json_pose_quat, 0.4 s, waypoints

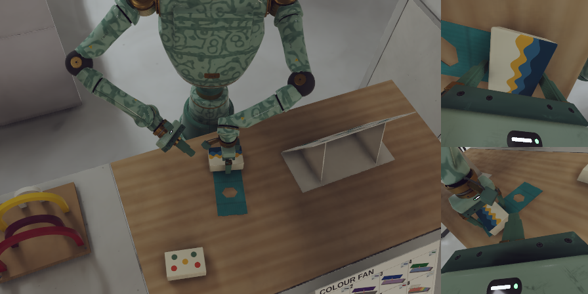R 445 -85 983, 44 75 -49, 86 -51 0, 0. L 411 51 884, 0 1 -100, -100 -6 0, 104. Base. Camera 1304 -71 2344, -54 6 -84, 4 100 4
{"right": {"position": [0.445, -0.085, 0.983], "rotation": [0.249, -0.752, -0.427, -0.437], "gripper": 0.000}, "left": {"position": [0.411, 0.051, 0.884], "rotation": [0.006, -0.727, 0.687, 0.003], "gripper": 0.104}, "base": [0.000, 0.000, 0.000]}

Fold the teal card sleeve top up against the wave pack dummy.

{"right": {"position": [0.444, -0.084, 0.983]}, "left": {"position": [0.411, 0.051, 0.903], "rotation": [0.007, -0.727, 0.687, 0.003], "gripper": 0.108}}
